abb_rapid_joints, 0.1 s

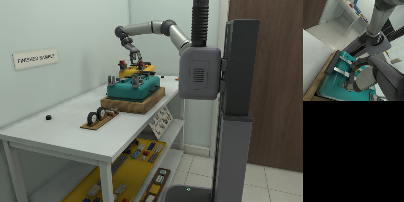R joints 142 45 25 70 -32 -115 -147, 418 -330 963, -1 -2 -100, -89 46 0, 42, tips 12 12 105, 20 67 105, 5 67 105, -9 34 55. Torso joints 638. Base. Camera 49 955 1153, 20 -93 -31, -98 -20 -1
MoveAbsJ [141.9,44.7,24.6,70.3,-31.8,-115.4,-146.8], vmax, fine, tool0;
g_MoveTo 42.5;
Set_thumb [12.5,12.1,104.7];
Set_index [20.0,66.9,105.3];
Set_middle [5.1,67.5,105.3];
Set_ring [-8.5,34.0,55.4];
Set_torso [637.9];
Set_base [0.0,0.0,0.0];

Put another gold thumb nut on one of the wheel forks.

MoveAbsJ [142.1,44.5,24.6,70.7,-31.6,-115.3,-146.4], vmax, fine, tool0;
g_MoveTo 42.6;
Set_thumb [12.5,11.8,104.7];
Set_index [19.8,67.1,105.3];
Set_middle [5.0,67.5,105.3];
Set_ring [-8.5,34.0,55.5];
Set_base [-0.5,-40.1,-5.2];
